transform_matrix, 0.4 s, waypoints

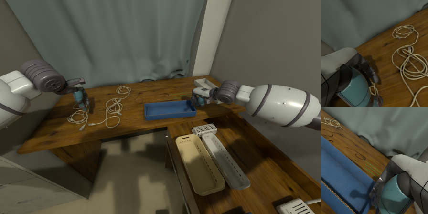R 757 -318 162, 24 7 -97, 94 24 25, 0, tips 29 54 100, 26 60 154, 9 54 93. L 753 340 234, 1 0 -100, -97 -25 -1, 32, tips 21 -32 153, 30 -85 155, 6 -85 155. Base. Head -9 40. Camera 227 -12 611, 76 -11 -64, -15 -99 0
right matrix: -0.250 0.937 0.244 0.757 0.968 0.241 0.067 -0.318 0.004 0.253 -0.967 0.162; gripper: 0.000; thumb: 0.029 0.054 0.100; index: 0.026 0.060 0.154; middle: 0.009 0.054 0.093
left matrix: 0.253 -0.967 0.008 0.753 -0.967 -0.253 -0.005 0.340 0.006 -0.006 -1.000 0.234; gripper: 0.032; thumb: 0.021 -0.032 0.153; index: 0.030 -0.085 0.155; middle: 0.006 -0.085 0.155
base: 0.000 0.000 0.000
head: -0.148 0.699

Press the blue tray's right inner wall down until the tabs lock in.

right matrix: -0.249 0.940 0.232 0.758 0.968 0.240 0.065 -0.319 0.006 0.241 -0.970 0.141; thumb: 0.029 0.055 0.100; index: 0.026 0.059 0.153; middle: 0.009 0.054 0.094
left matrix: 0.253 -0.967 0.005 0.755 -0.967 -0.253 -0.004 0.339 0.005 -0.004 -1.000 0.232; gripper: 0.034; thumb: 0.021 -0.031 0.154
